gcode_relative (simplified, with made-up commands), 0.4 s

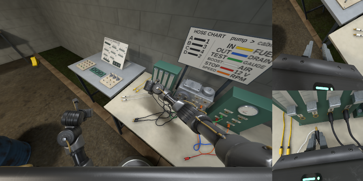R 700 -166 72, 49 -33 -81, -55 -83 0, 13. L 451 343 140, 62 18 -77, 18 -98 -8, 31. Base. Head 0 48. Camera 129 0 718, 67 0 -74, 0 -100 0

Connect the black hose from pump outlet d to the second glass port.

T1 G91 G1 X6.4 Y-1.0 Z1.0 A-0.1 B-0.1 C-3.2 S0.4
